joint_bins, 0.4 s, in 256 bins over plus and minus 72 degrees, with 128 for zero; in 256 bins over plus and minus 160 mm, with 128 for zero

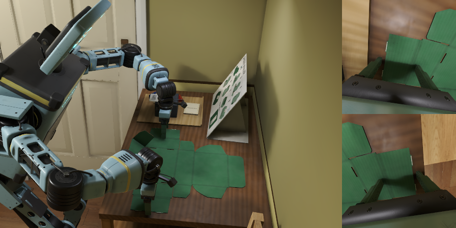R joints 112 46 -96 99 88 -76 52, 521 -223 18, -1 10 -100, 2 -99 -10, 90. L joints 111 49 -95 101 87 -76 53, 514 238 17, 0 -10 -99, 2 -99 10, 90. Torso joints 382. Base. Camera 700 -1239 1041, -9 84 -53, 99 12 2

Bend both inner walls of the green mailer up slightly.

128 126 128 128 127 128 130 208 128 126 128 128 127 128 130 208 128 128 128 128
